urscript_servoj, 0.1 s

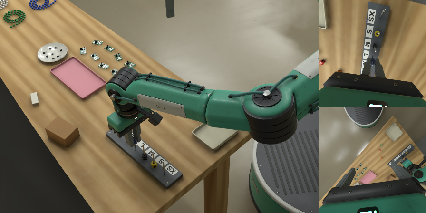R joints 107 13 -88 85 -74 97 -107, 577 27 345, 0 0 -100, 0 100 0, 110. L joints 82 35 -95 72 86 -78 -15, 711 254 61, 0 0 -100, 80 60 0, 14. Torso joints 596. Camera 640 1118 1104, -1 -68 -73, -99 9 -7
servoj([1.8592, 0.2243, -1.5416, 1.4845, -1.2999, 1.6858, -1.8617]) # right
rq_move(0) # right
servoj([1.4298, 0.6037, -1.6586, 1.2531, 1.5083, -1.3661, -0.2624]) # left
rq_move(223) # left
set_torso([0.596])

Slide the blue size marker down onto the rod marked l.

servoj([1.3936, 0.5924, -1.6605, 1.2304, 1.4886, -1.3336, -0.2690]) # left
rq_move(255) # left
